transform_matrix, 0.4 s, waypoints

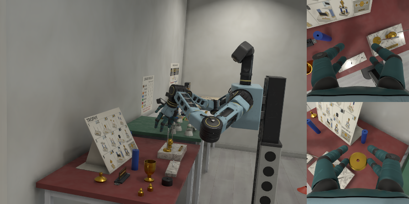R 553 -114 223, 62 49 -61, 62 -78 0, 43, tips 19 -30 131, 19 29 131, -19 31 132, -19 -31 132. L 463 211 222, 34 -25 -91, -36 -93 13, 60, tips 19 38 131, 19 -38 131, -19 -38 131, -19 39 131. Base. Camera 120 1843 587, 24 -96 -14, -97 -25 6
right matrix: 0.475 0.625 0.620 0.553 0.383 -0.781 0.494 -0.114 0.792 0.003 -0.610 0.223; gripper: 0.043; thumb: 0.019 -0.030 0.131; index: 0.019 0.029 0.131; middle: -0.019 0.031 0.132; ring: -0.019 -0.031 0.132
left matrix: 0.872 -0.355 0.338 0.463 -0.279 -0.926 -0.255 0.211 0.403 0.128 -0.906 0.222; gripper: 0.060; thumb: 0.019 0.038 0.131; index: 0.019 -0.038 0.131; middle: -0.019 -0.038 0.131; ring: -0.019 0.039 0.131
base: 0.000 0.000 0.000

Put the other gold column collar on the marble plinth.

right matrix: 0.413 0.744 0.525 0.470 0.458 -0.668 0.586 -0.084 0.787 -0.001 -0.617 0.234; thumb: 0.019 -0.029 0.131; middle: -0.019 0.023 0.130; ring: -0.019 -0.023 0.129
left matrix: 0.871 -0.355 0.339 0.463 -0.279 -0.926 -0.254 0.211 0.404 0.126 -0.906 0.222; ring: -0.019 0.038 0.131
